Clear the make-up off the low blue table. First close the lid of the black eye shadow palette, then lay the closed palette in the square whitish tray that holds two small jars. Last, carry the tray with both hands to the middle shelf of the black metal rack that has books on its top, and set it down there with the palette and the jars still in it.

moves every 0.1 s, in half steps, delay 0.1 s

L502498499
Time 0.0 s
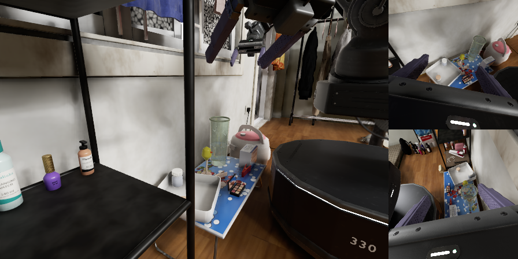C516 R562488475463564433412501548110e653402489 L525493350470556577595507532110e609403319

R502504499 L502504499
R502516499e500518500 L500516500e500518500
R501532502e502536499 L501532502e501536502
R501546502e500546500 L500544500e500546500
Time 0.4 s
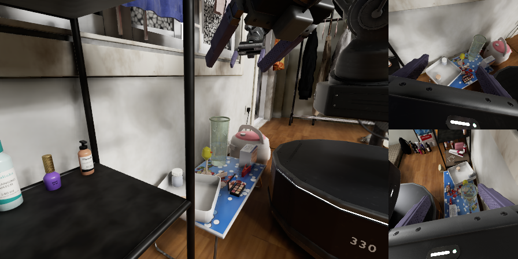C516 R562492475464564433412501548110e653406489 L525497350470556577595507532110e609407319

R502552499e497546503 L502552499e496548495
R502548499e499544502 L502550499e497544497
R500540500e500542500 L500542500e500542500
R500540500e500542500 L500540500e500542500
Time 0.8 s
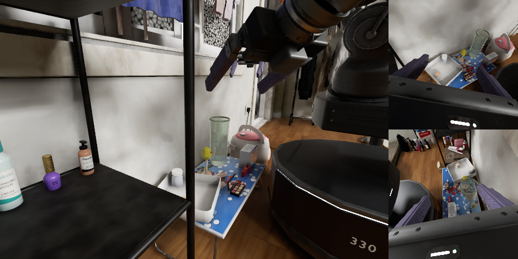C516 R562503475463564433412501548110e652416490 L525508350470556577595507532110e608417318

R502540499e500542500 L500538500e500540500
R502532499e503538497 L502530499e504536505
R502516501e505526495 L502516499e506524507
hold
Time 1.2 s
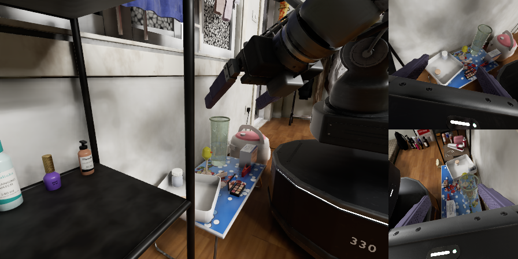C516 R562510475464564433412501548110e653424489 L525515350470556577595507532110e609425319

R500498500
L501498502
hold
hold
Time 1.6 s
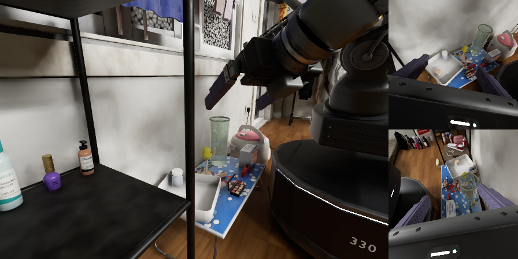C516 R562509475463564433412501548110e653424489 L525515350470556577595507532110e609425319

R500504494501500502500
R498512484503502503493
R495524466508504506500
R493538446513506509485
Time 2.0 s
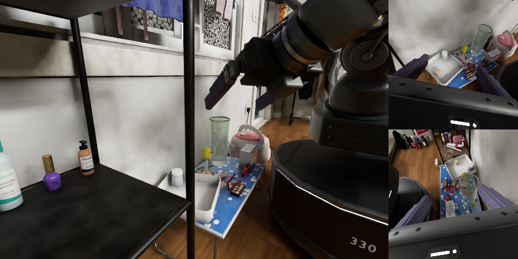C516 R561512471461565435413497549110e654423488 L525515350470556577595507532110e609425319

R493550431519506509500
R492556419522508511476
R491558415523508508500
R491560415524508506483
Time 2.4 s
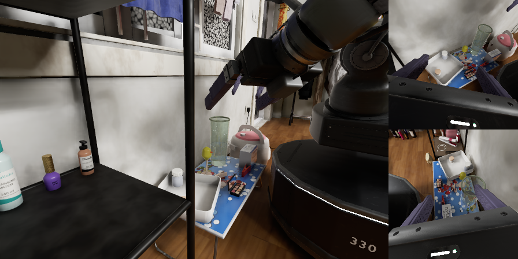C516 R559525454453571448416483552086e654420484 L525515350470556577595507532110e609425319

R489560416526510503500
R487562416527510501490
R486564421527510499500
R484566421526510497497
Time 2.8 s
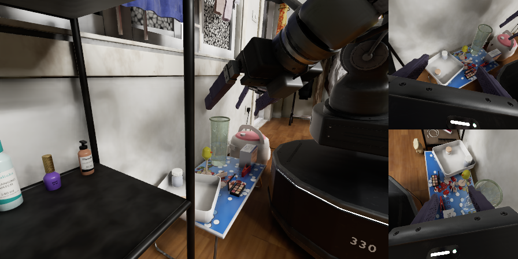C516 R556539435450579466420472553067e642422480 L525515350470556577595507532110e609425319

R483568424525510493500
R479572427525510493500
R476574430525510493500
R477576432524510491500e420534365
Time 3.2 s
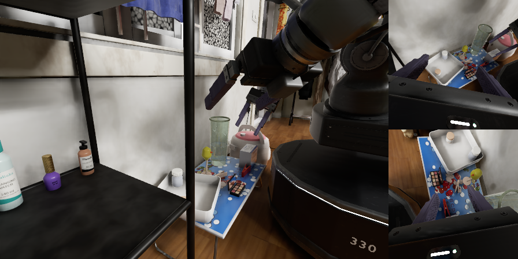C516 R552555419453587485422467553065e622426461 L525515350470557577595507532110e609425319

R473578435523510492500
R472578437521508492500
R474574445519506493500
R476566451517504493500
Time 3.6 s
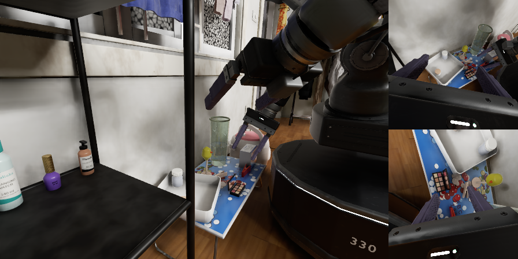C516 R547572406458591502423463552065e608439436 L525515350470557577595507532110e609425319

R479550462511504495500
R487530477505502496500
R492514488502500499500
hold
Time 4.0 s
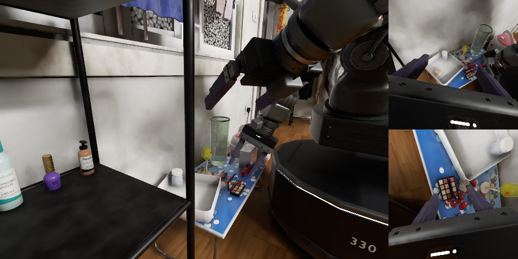C516 R544580400461592509422463551065e604448430 L525515350470556577595507532110e609425319

hold
hold
hold
hold
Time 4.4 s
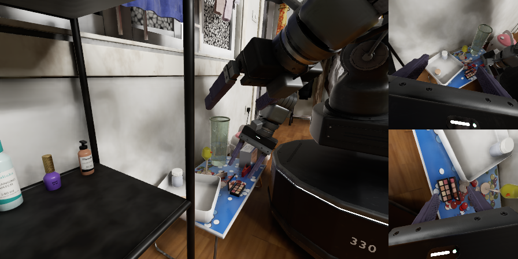C516 R543580400461592509422462551065e604448430 L525515350470556577595507532110e609425319

R501512502
R499526502
R496536501
R494542502500502500500
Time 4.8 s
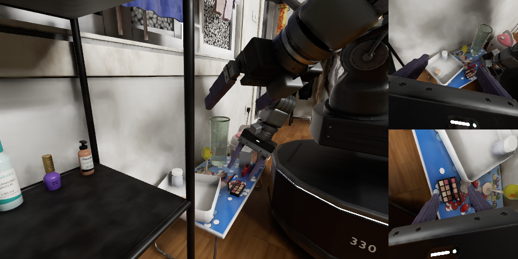C516 R543585400461592509422462551065e602452428 L525515350470556577595507532110e609425319

R493540504
R493534504500500500496
R492528502
R492522502498500501487
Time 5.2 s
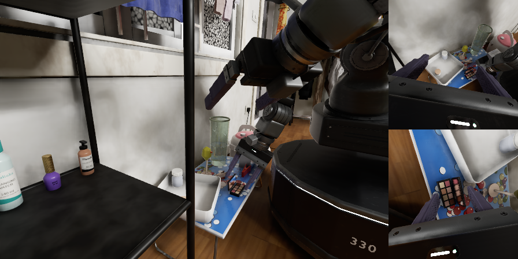C516 R541593401462592509423463551065e599459426 L525515350470556577595507532110e609425319

R498512501
R503504497501500502486
R505504496
R506504498500500500494
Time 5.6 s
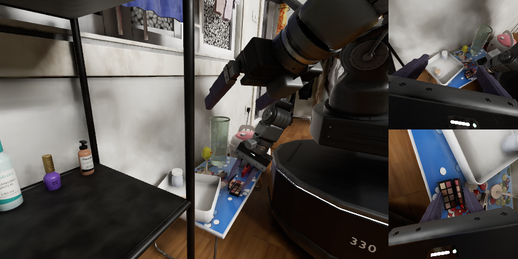C516 R541595400461592509423462551044e599460425 L525515350470556577595507532110e609425319

R508506498
R508506498500500500496
R507506496
R508506498499500498496
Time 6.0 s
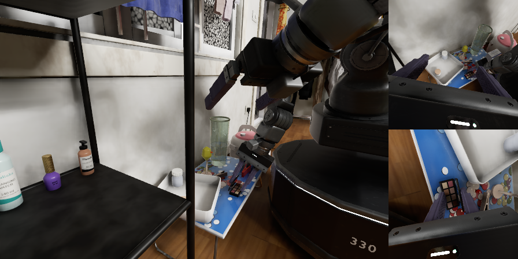C516 R542595400461592509423462551034e600460425 L525515350470556577595507532110e609425319

R508506498
R506506498500500500496
R508506498
R508506498
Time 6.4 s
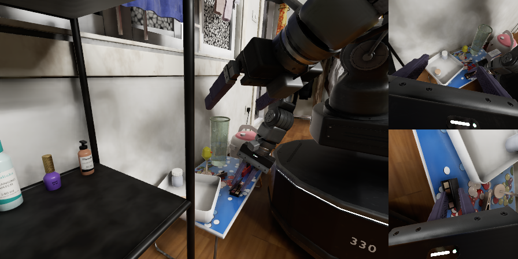C516 R543595399461592509423462551026e600460424 L525515350470556577595507532110e609425319

R508506498
R508506498
hold
R506504498500500500497
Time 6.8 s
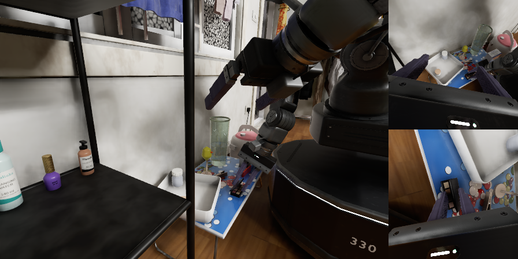C516 R544595399461592509423462551026e600460424 L525515350470556577595507532110e609425319

R506496498
R506486498498500499500e504486501
R503482497489498497500
R507486494478496496503
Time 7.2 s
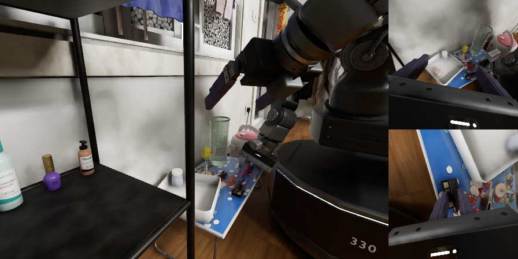C516 R545593398462592506422465552023e601457425 L525515350470556577595507532110e609425319

R509494493471494494500
R508496492469494492504
R508496492471494494500
R508498492476494494500
